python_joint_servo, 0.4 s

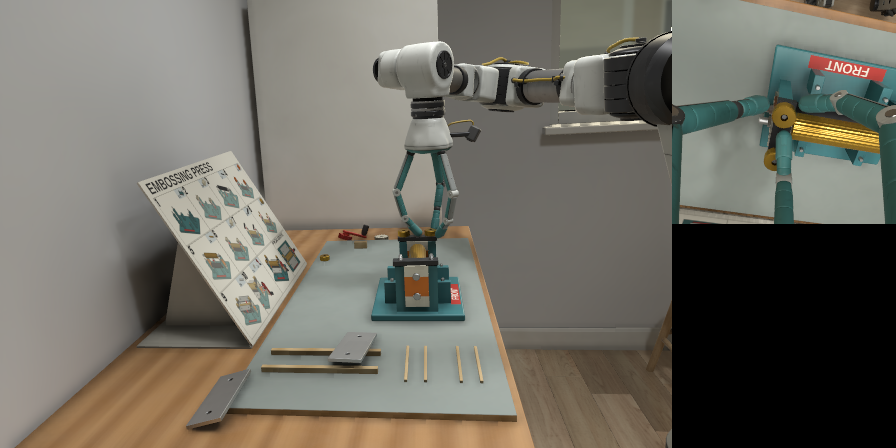R joints 93 79 -78 125 -86 97 165, 377 -302 119, 0 0 -100, 49 87 0, 30, tips 0 -21 199, 19 11 200, -19 11 199. Torso joints 276. Base. Camera 556 721 379, -1 -97 -23, -100 2 -6
arm.servo_j([1.617, 1.380, -1.367, 2.181, -1.500, 1.699, 2.883])
arm.gripper.move(0.030)
arm.move_thumb(0.000, -0.021, 0.199)
arm.move_index(0.019, 0.011, 0.200)
arm.move_middle(-0.019, 0.011, 0.199)
torso.move(0.276)
base.move(0.000, 0.000, 0.000)

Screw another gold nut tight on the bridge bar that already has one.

arm.servo_j([1.595, 1.380, -1.341, 2.180, -1.497, 1.704, 2.260])
arm.move_thumb(0.000, -0.022, 0.199)
arm.move_index(0.019, 0.011, 0.199)
arm.move_middle(-0.019, 0.010, 0.199)
